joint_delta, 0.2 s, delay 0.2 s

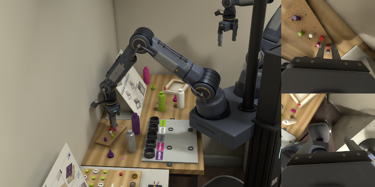R joints -1 -9 9 116 -19 78 15, 302 -240 332, 0 0 -100, 0 -100 0, 110. L joints 26 43 -15 88 -9 38 49, 439 474 35, 0 0 -100, 98 -20 0, 23. Torso joints 577. Base. Camera -768 1168 951, 71 -52 -48, -61 -79 -6

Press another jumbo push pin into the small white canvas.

L502507500496501498499477 B500500500
